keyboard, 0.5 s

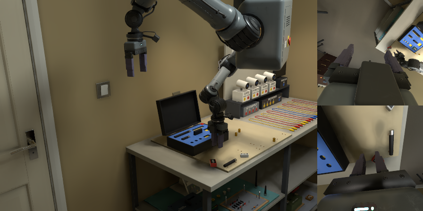R 273 704 1571, 0 100 0, 66 1 -75, 30. L -99 258 1334, 0 100 0, 44 0 90, 94. Base. Camera 803, -1 29 96, 100 4 0

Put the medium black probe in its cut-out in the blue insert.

R> d51 f23 s56
